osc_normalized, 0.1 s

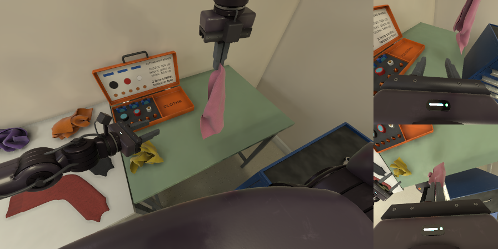R 456 -206 411, 0 0 -100, -3 -100 0, 3. L 430 24 225, 44 -81 -38, -87 -49 4, 49. Base. Head -16 54. Camera 125 -19 640, 56 -16 -81, -27 -96 0

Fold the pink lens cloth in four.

[-0.004, 0.001, 0.000, 0.000, 0.000, 0.087, 1.00, 0.005, -0.093, -0.037, -0.068, -0.048, -0.058, 0.20, 0.000, 0.000, 0.000, 0.000, 0.000]
